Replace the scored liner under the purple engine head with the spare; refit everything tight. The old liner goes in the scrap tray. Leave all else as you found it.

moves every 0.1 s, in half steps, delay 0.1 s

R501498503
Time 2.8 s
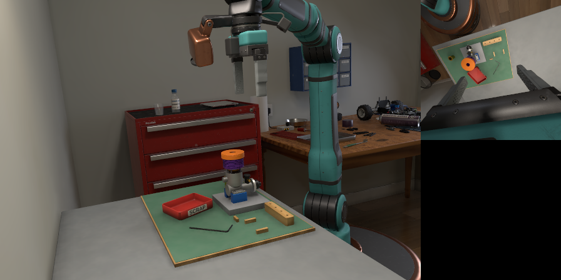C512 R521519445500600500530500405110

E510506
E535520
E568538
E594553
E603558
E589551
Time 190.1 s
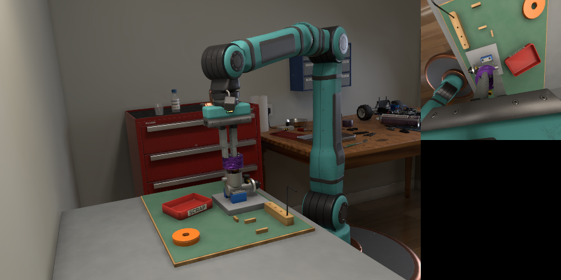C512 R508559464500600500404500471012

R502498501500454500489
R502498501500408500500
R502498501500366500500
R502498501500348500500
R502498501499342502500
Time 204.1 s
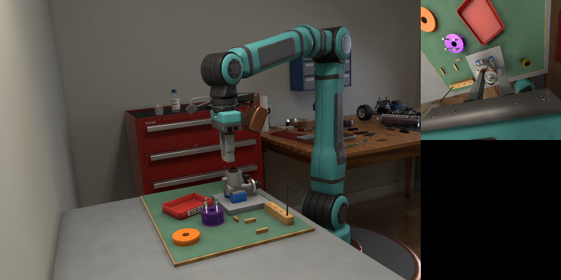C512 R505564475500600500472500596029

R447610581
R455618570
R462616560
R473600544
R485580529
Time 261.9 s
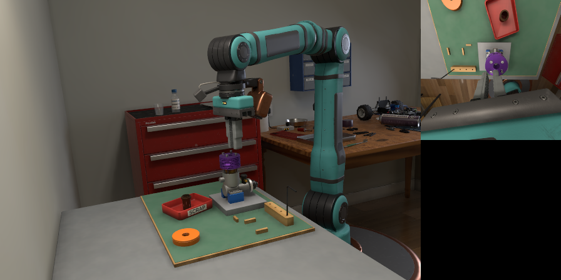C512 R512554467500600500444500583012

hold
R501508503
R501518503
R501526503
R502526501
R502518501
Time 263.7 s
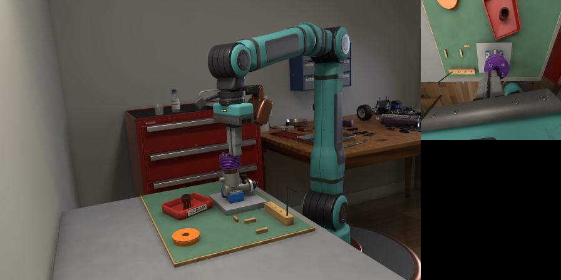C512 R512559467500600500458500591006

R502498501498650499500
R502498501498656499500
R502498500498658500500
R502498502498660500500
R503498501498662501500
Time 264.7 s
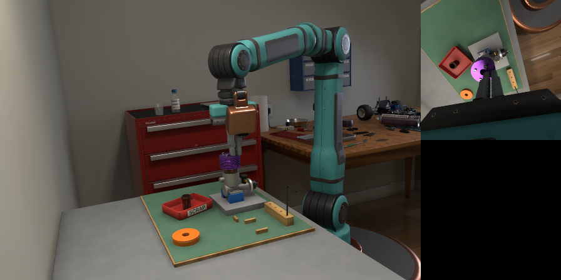C512 R512559467500600500600500497006

R500498498498662502500
R500498500498662500500
R500498500498662501500
R500498500498660501500
R500498500500660500500
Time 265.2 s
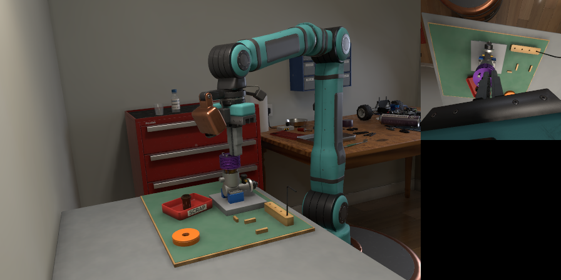C512 R513559467500600500548500412006

R498498499500660500500
R498498499500660500500
R498498500500660502500
R498498500500660502500
R498498501501662502500
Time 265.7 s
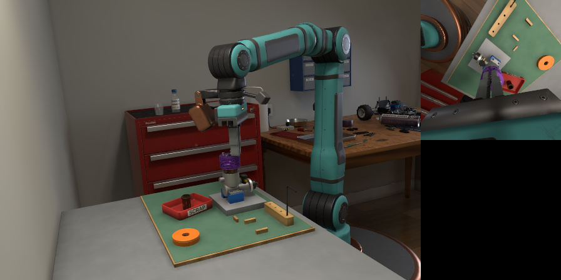C512 R513559467500600500449500414006

R499498503500662500500
R500498503500662500500
R500498503500660500500
R499498502500660500500
R500498502500652500500
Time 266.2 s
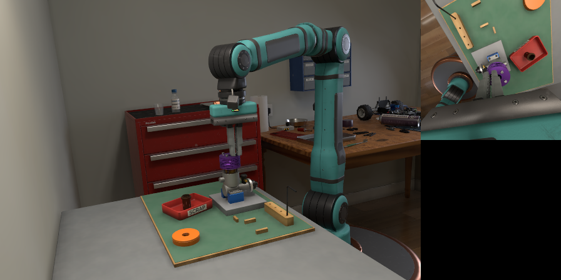C512 R512559467500600500400500501006

R500498502500614500500
R500498502500562500510
R501498504500486500506
R502498504500420500500
R502498504500374500500
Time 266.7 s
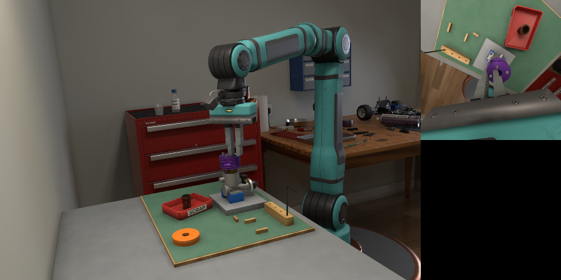C512 R512559467500600500406500534012

R501498502500350500500
R502498502500342500500
R502498500500340500500
R502498500500340500500
R502498501499340502500
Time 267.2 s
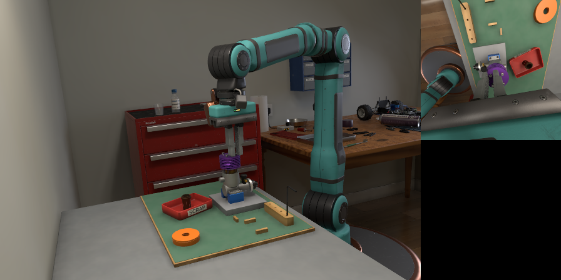C512 R512559467500600500420500440012

R502498501499340502500
R503498503500340503500
R502498503501340502500
R501498502501340502500
R500498502500340500500
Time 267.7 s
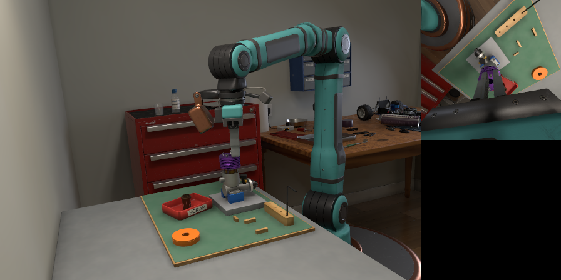C512 R512559467500600500511500401012

R500498502500338500500
R501498503500338500500
R502498501500338500500
R501496501500340500500
R501496502500340500500
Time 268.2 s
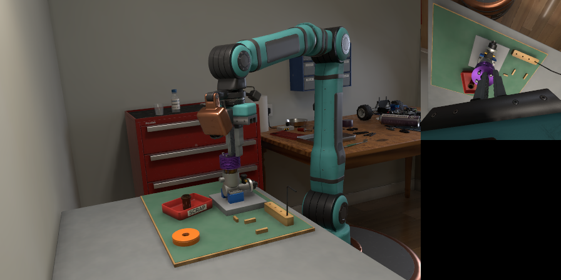C512 R512559467500600500592500460012

R501498502500340500500
R502498502500340500500
R502498502500340500500
R502498502500340500500
R501498503500340500500
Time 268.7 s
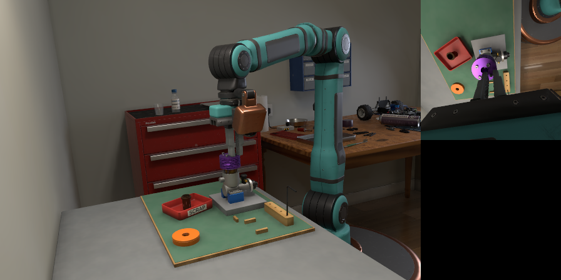C512 R512559467500600500581500558012

R502498501500340500500
R501498501500338500500
R501498502500338500500
R501498502502338499500
R502498502502348500500
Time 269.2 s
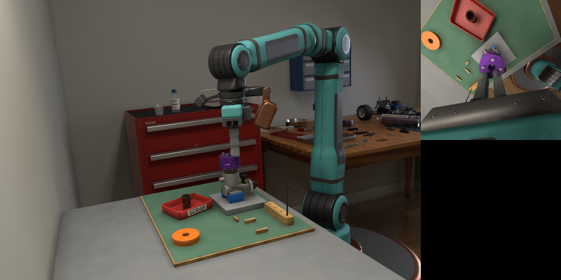C512 R512559467500600499490501600012

R502498500502386500500
hold
hold
hold
R501496503499496502500
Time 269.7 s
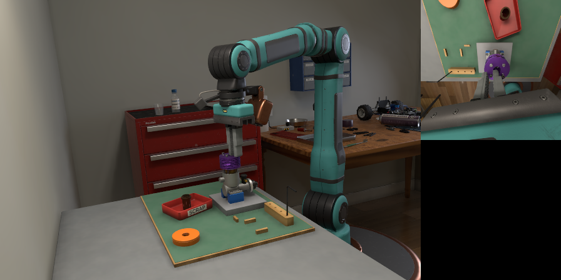C512 R512559467500600500444500583012

hold
hold
R502498501500500500500
R502498501500508500489
R502498501500546500500
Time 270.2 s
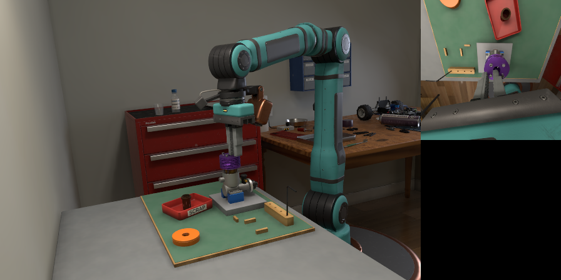C512 R512559467500600500444500583006

R502498501500592500500
R502498501500630500500
R502498501498650499500
R502498501498656499500
R502498502498660500500
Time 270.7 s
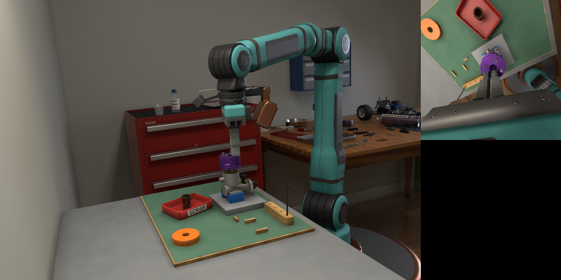C512 R512559467500600500514500599006

R502498502498660500500
R503498501498660501500
R503498501498660501500
R503498500499660501500
R500498500499660502500
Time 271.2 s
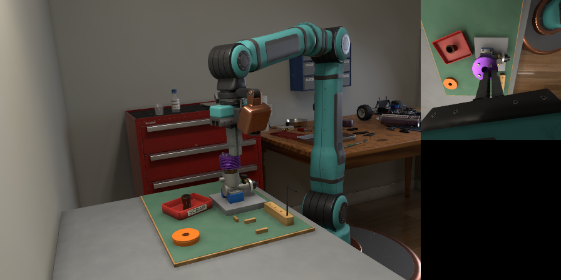C512 R512559467500600500593500538006

R500498500498660499500
R500498500498660500500
R500498500498662500500
R500498500500662502500
R500498500501662502500
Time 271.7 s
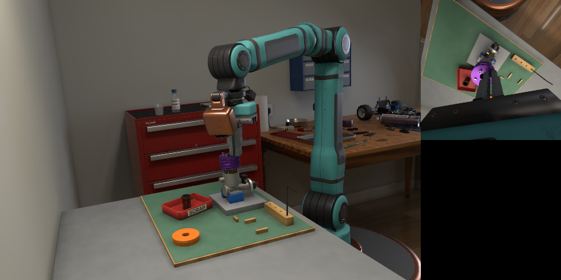C512 R513559467501600500579499439006

R500498500501660502500
R500498500499660502500
R500498500499660502500
R500498500499660502500
R500498500500660500500
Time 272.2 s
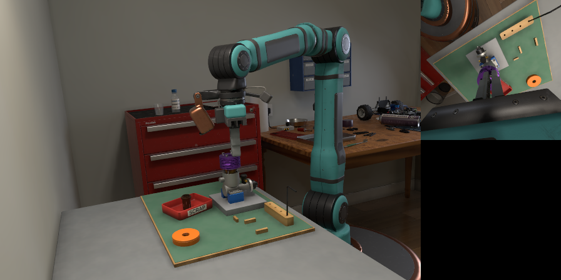C512 R513559467500600500488500401006

R500498502500660500500
R499498503500662500500
R499498503500662500500
R500498503500662500500
R500496503500660500500
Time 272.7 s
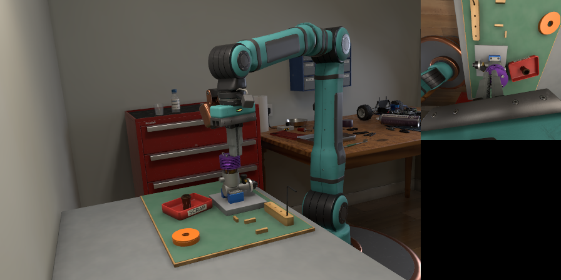C512 R513559467500600499408500461006

R499496502500660500500
R500496502500652500500
R500496502500614500500
R500496502500562500510
R501496502500486500506
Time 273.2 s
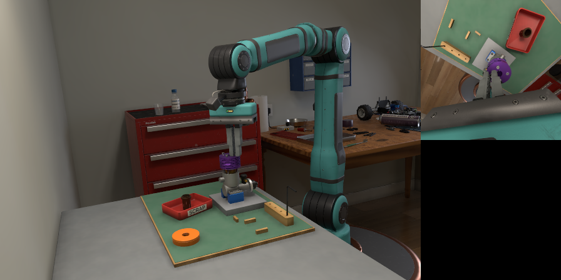C512 R512559467500600500410500545014

R501498502500420500500
R501498502500374500500
R503498501500352500500
R502498502500342500500
R502498502500340500500
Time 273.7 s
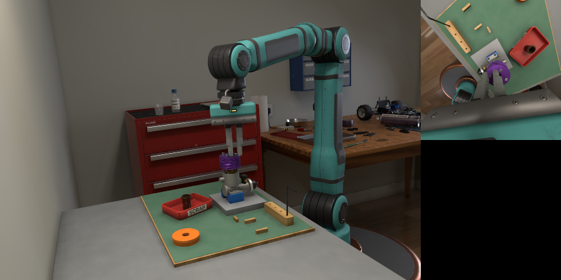C512 R512559467500600500403500478012

R502498502500340500500
R501498503499340502500
R502498501499340502500
R503498503498340501500
R501498502500338500500
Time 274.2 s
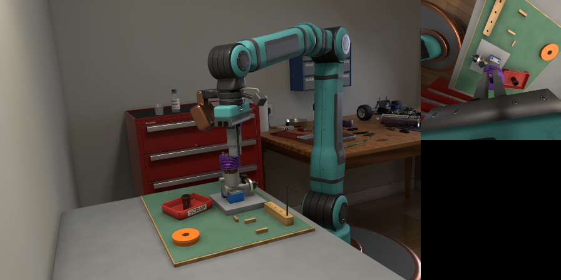C512 R512559467500600500470500405012

R501498502501338502500
R502498502500338502500
R502496502500340500500
R501496503500340500500
R502498501500340500500
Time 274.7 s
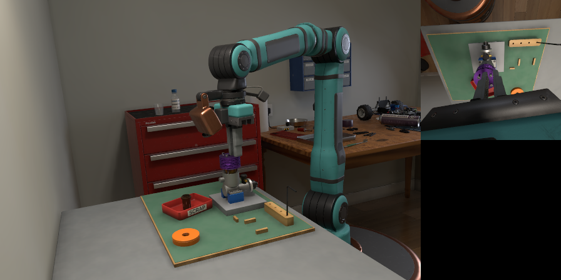C512 R512559467500600500567500426012

R501498501500340500500
R501498502500340500500
R501498502500340500500
R500498502500340500500
R502498502500340500500
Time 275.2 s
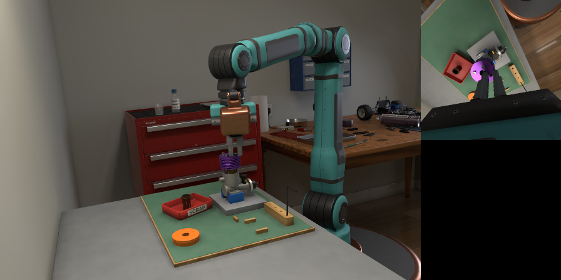C512 R512559467500600500598500520012

R502498502500338500500
R502498501500338500500
R502498501500338500500
R501498501500340500500
R501498502500340500500
